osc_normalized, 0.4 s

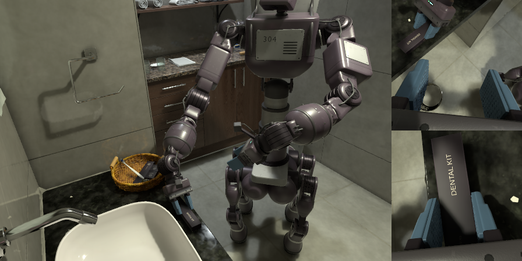R 736 -275 27, 44 46 -77, 73 -69 1, 37. L 663 -93 225, -9 -76 -65, -99 12 0, 66. Camera 1478 51 771, -84 -29 -46, -30 95 -6

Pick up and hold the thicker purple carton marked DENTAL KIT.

[-0.061, -0.009, 0.438, -0.004, 0.002, 0.106, 0.34, -0.003, -0.092, -0.006, 0.013, -0.006, 0.014, -0.40]
